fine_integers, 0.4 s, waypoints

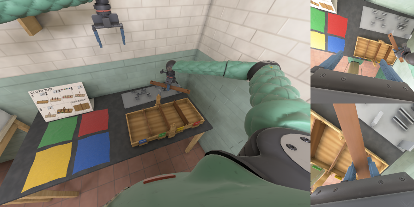R 772 -393 260, 0 0 -100, 74 -68 0, 31. L 795 -26 659, 0 0 -100, 0 -100 0, 110. Base. Head -20 48. Camera 142 -32 863, 62 -23 -75, -34 -94 0
77249,-39335,26021,28736,12597,6,3147,79525,-2629,65891,-31394,-8,36,11000,0,0,0,-3503,8371

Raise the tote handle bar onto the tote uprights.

68338,-33684,25650,30983,5106,-23,0,79514,-2604,65896,-31391,-9,45,11000,-6,-2,1,-3511,8365
